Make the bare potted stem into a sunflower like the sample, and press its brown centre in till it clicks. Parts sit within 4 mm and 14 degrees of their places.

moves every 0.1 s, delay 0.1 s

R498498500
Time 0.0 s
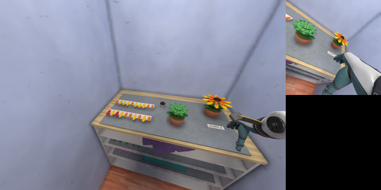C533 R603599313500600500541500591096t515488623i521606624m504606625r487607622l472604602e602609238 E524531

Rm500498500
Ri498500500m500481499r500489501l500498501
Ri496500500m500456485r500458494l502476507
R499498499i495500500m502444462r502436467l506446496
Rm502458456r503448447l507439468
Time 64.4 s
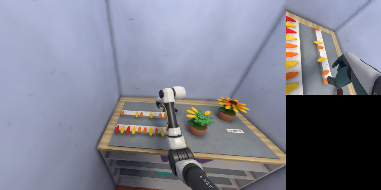C533 R536617381515598511437501578019t515523625i515571626m506543574r490540566l478539559e543615295 E490531

R435519519505468498500
R439518517505470498500
R444518515505472498500
R450516513504476499500
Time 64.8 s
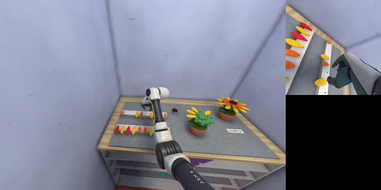C533 R508626390511597523408501540019t515523625i515571626m506543574r490540566l478539559e529608298 E490531

R458515511504479500500
R466514508503483500500
R474514505503487500500
R481513503502491500500
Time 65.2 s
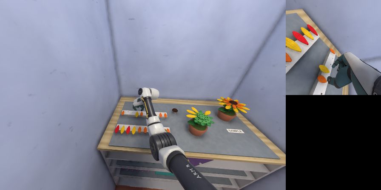C533 R494632394505596529401500516019t515523625i515571626m506543574r490540566l478539559e523600302 E490531

R491511501501495500500
R497507500
R500503499
hold
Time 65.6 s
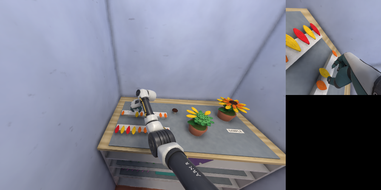C533 R489637395503595531400500508019t515523625i515571626m506543574r490540566l478539559e521596304 E490531

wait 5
R500498498
hold
hold
hold
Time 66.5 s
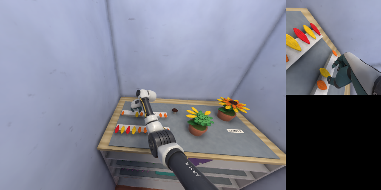C533 R489637395503595531400500508019t515523625i515571626m506543574r490540566l478539559e521597304 E490531

R500503499
R500507499500501500500
R500511499
R499512499500502500500
R499511498
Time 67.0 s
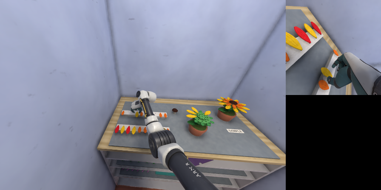C533 R489640395503595531400500509019t515523625i515571626m506543574r490540566l478539559e522597303 E490531

R499508498
R499505499
R499503499
hold
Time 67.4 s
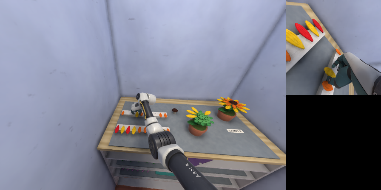C533 R489644395503595530400500510019t515523625i515571626m506543574r490540566l478539559e522598303 E490531

hold
hold
Rt500506500i500494500
hold
Rt500506500i500493500
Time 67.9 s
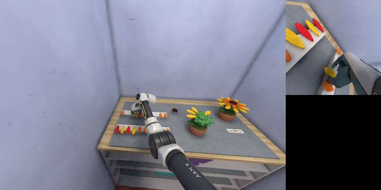C533 R489644395503595531400500510018t515524625i515570626m506543574r490540566l478539559e522598303 E490531

Rt500505499i501492499
Rt500505499i501492499
Rt500502500i500496499
Rt500503499i501493498
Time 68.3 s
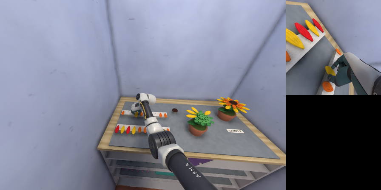C533 R489644395503595531400500510009t515530624i515565626m506543574r490540566l478539559e522598303 E490531

Rt500505499i501491498m500500497r500500497l501500498
Rt500506498
Rm500500497r500500497l501500497
Rm500500497r500500497
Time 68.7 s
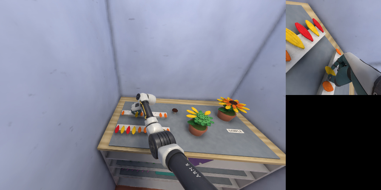C533 R489644395503595531400500510008t515531624i515564626m506543572r490540564l479539558e522598303 E490531

R500496499m500500497l500500498
R500491499
R500486499t501505499m500500497r500501498l500501498
R499482498t501504499i500496499m500500498
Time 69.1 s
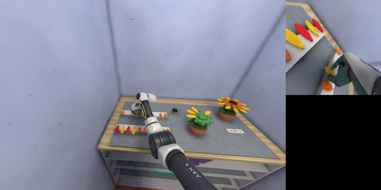C533 R489643395503595531400500510007t514531624i515562626m506544568r490540561l479539555e522598303 E490531

R499481498m500500499r500502499
R499480498t502505499m500500501
R502479498501500500500l500500501
R506478496502499500500
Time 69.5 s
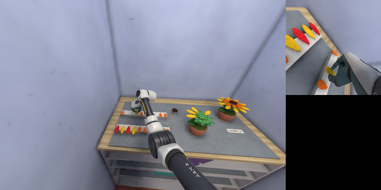C533 R489636395503595531400500510007t515531624i515562626m506544567r490542560l479540554e521597303 E490531

R515475493504499500500
R524471490505498500500
R537468486507498500500
R546467482507497499500
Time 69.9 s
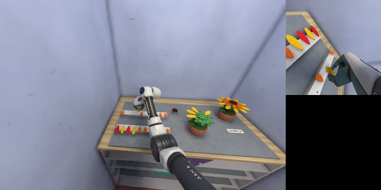C533 R496626393502593536400499508007t516531624i515562626m506544568r490542560l478540555e524601302 E490531

R556468477506496499500
R560468475505495500500
R565471473503495500500t500505499i501494498
R565475472501495500500m500500499l500500499
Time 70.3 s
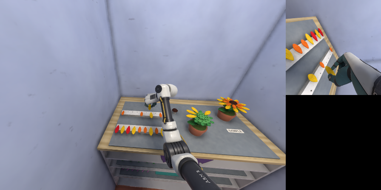C533 R518614385501590545400499503006t516531624i515562626m506544568r490542560l478540555e538609299 E490531

R566478471499494500500
R566480470498494500500t500506499
R566483469497494500500r499500499
R567485468496494500500
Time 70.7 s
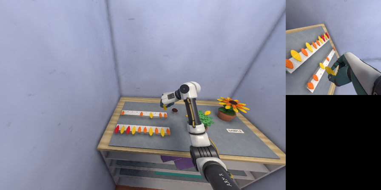C533 R540607375498589545400500496006t516531624i515561625m507544567r490542560l478540554e566610295 E490531

R567487468494494500500
R567489469493495500500
R566492469492495500500
R564494469491494499500
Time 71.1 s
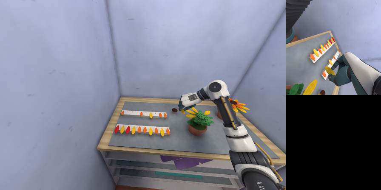C533 R569602362495593537401500488006t516532624i515561625m507544567r490542559l478540554e597599284 E490531

R559496470491494498500i501496499
R552498472491495498500t500506498i501495499
R545500475492496498500t500505498i500496499
R538502479492496498500t500504499i500496499r500500501
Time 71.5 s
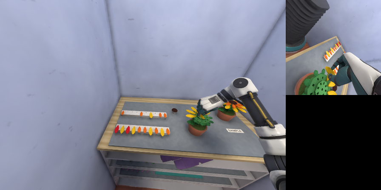C533 R592602350495596526402500480006t515532624i516562626m507544567r490542559l478540554e612585274 E490531

R530504484493497498500m500500501l501500501
R522505487495498499500
R513506492497499499500
R505506495
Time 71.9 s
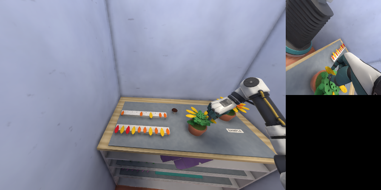C533 R603604344495598518403499477006t515532624i515562625m507544568r490542560l479540555e615581271 E490531

R500504498
hold
hold
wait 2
R499498499
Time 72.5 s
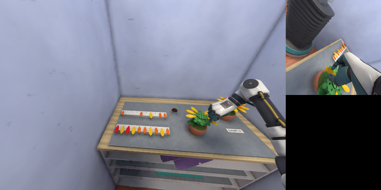C533 R604606344496598517403500476006t515532624i515562625m507544568r490542560l479540555e615581271 E490531

hold
R499500499500499500500
R499503500
R498505500
R498505499500499500500
R499504498
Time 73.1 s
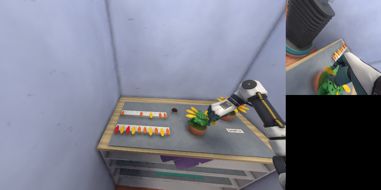C533 R604608344495598517403500475006t515532624i515562625m507544568r490542560l479540555e615582271 E490531

R499504498
R499505499
R499505499
R499504499
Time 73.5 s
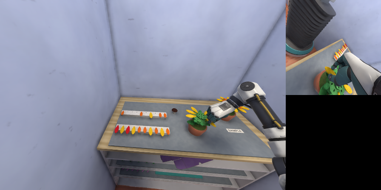C533 R604610344495598517403500475006t515532624i515562625m507544568r490542560l479540555e615583271 E490531

R499504499
R499504499
R499504499
R499504499
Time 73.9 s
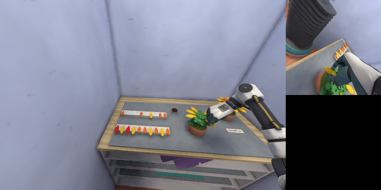C533 R604613344495598517403500475006t515532624i515562625m507544568r490542560l479540555e615584270 E490531

R499503499
R499502499
hold
hold
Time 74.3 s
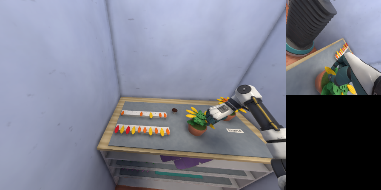C533 R604614344495598517403500475006t515532624i515562625m507544568r490542560l479540555e614584270 E490531

hold
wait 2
R498498499
hold
hold
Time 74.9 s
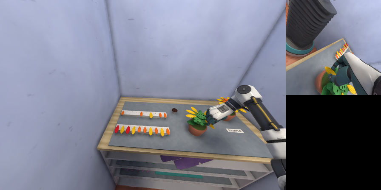C533 R604614344495598517403500475006t515532624i515562625m507544568r490542560l479540555e614584270 E490531

hold
Rt500502500i500498500
Rt499500500i500499500
Rt500498500i500502500
Rt500496500i500504500
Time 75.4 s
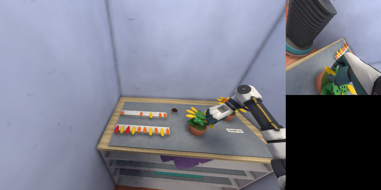C533 R604614344495598517403500475007t515531625i515562626m507544568r490542560l479540555e614584270 E490531

Rt500492500i500508500m500500502r500499502l500500501
Rt500494500r500500502l500500502
Rm500500502r500500503l500500503
Ri500501500m500500502r500500502l500500502
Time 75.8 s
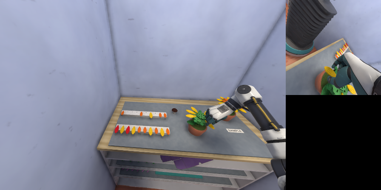C533 R604614344495598517403500475018t515524625i515570626m507544569r490541562l478540556e614584270 E490531

Rm500500502r500500502l500500502
Rm500500502r500500502
R499496499m500500502
R499491499m500500502
R495486501m500500502r500499501l501499501
R490481503502501500500
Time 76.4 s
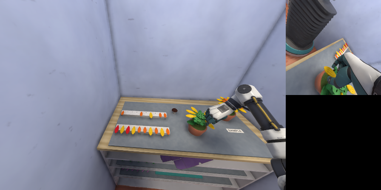C533 R604613344495598517403500475018t515524625i515570626m507543573r490541565l478540558e614584271 E490531

R478481509505502500500
R466484516507504501500
R453490523508505502500
R444495528509506502500
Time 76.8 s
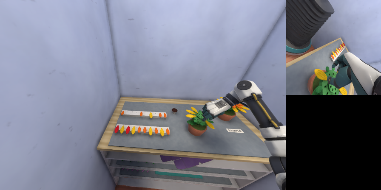C533 R597607348496597522403501477018t515524625i515570626m507543574r490540566l479539559e613584272 E490531

R438499532509506501500
R435502534508506501500
R434505535507507501500
R434508535505507501500
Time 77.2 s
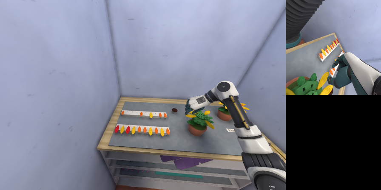C533 R574606361496594533401501485018t515524625i515570626m507543574r490540566l479539559e601596282 E490531

R435513535503507500500
R437517534500507500500
R439522534498507499500
R441525534495507499500
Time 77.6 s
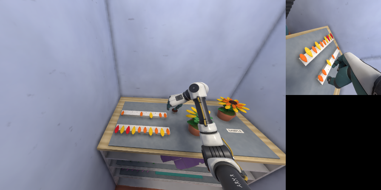C533 R552610373498593537400500494018t515524625i515570626m507543574r490540566l479539559e573607295 E490531

R446529531493506499500
R453531528491506500500
R463532523490505500500
R472530518490504501500
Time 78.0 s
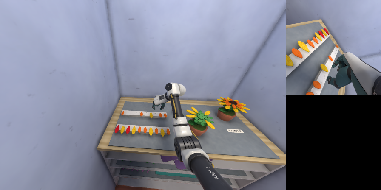C533 R528623387501596528400500503018t515524625i515570626m507543574r490540566l479539559e548604303 E490531

R482526512492502501500
R489521507494502500500
R494516503496501500500
R497512501
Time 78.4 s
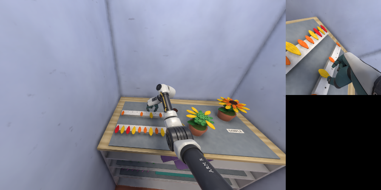C533 R520633393501599516400500507018t515524625i515570626m507543574r490540566l479539559e540595308 E490531

R499506500
R500502498
R500499498
hold
